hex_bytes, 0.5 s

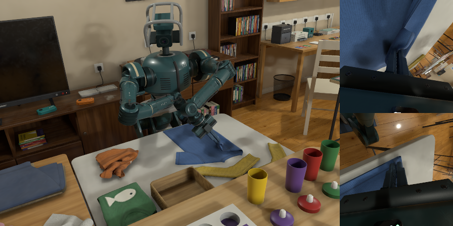R 107 713 1415, 54 78 30, 69 -62 38, 5. L 183 695 1157, 61 79 -1, 73 -56 39, 3. Base. Camera 1496, -2 42 91, 100 6 0

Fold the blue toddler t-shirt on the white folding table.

8028027EE81C7FD7FCF117E6A717D08688AC7C5FE0800800800
